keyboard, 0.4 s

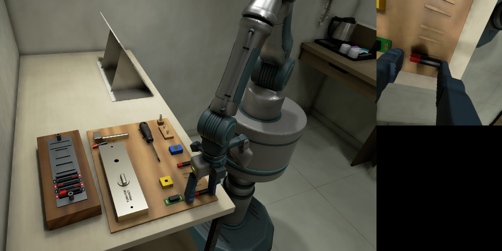R 136 631 540, 9 99 5, 90 -10 41, 60. Base. Camera 658, 7 59 80, 99 -11 0

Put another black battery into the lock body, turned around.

> f2
